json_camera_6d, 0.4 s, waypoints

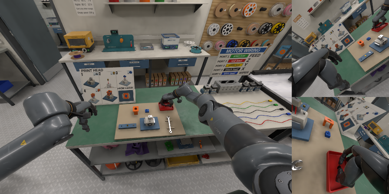R 160 70 893, 0 75 66, -88 -31 35, 4, tips 17 30 107, 25 58 109, 6 45 64, -13 42 57. L -249 105 494, 0 75 66, 7 66 -75, 69, tips 17 -4 124, 27 -89 125, 6 -90 125, -13 -40 66. Camera 667, 0 -75 -66
{"right": {"position": [0.160, 0.070, 0.893], "rotation": [-0.470, 0.578, -0.667, -0.883, -0.312, 0.351], "gripper": 0.004, "thumb": [0.017, 0.030, 0.107], "index": [0.025, 0.058, 0.109], "middle": [0.006, 0.045, 0.064], "ring": [-0.013, 0.042, 0.057]}, "left": {"position": [-0.249, 0.105, 0.494], "rotation": [0.998, -0.044, 0.052, 0.068, 0.658, -0.750], "gripper": 0.069, "thumb": [0.017, -0.004, 0.124], "index": [0.027, -0.089, 0.125], "middle": [0.006, -0.090, 0.125], "ring": [-0.013, -0.040, 0.066]}}

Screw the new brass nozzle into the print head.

{"right": {"position": [0.161, 0.065, 0.888], "rotation": [-0.456, 0.583, -0.672, -0.890, -0.301, 0.343], "gripper": 0.009, "thumb": [0.017, 0.028, 0.107], "index": [0.026, 0.064, 0.109], "middle": [0.006, 0.044, 0.074], "ring": [-0.013, 0.040, 0.066]}, "left": {"position": [-0.249, 0.105, 0.494], "rotation": [0.998, -0.044, 0.052, 0.068, 0.658, -0.750], "gripper": 0.069, "thumb": [0.017, -0.004, 0.124], "index": [0.028, -0.089, 0.125], "middle": [0.006, -0.090, 0.125], "ring": [-0.013, -0.040, 0.066]}}
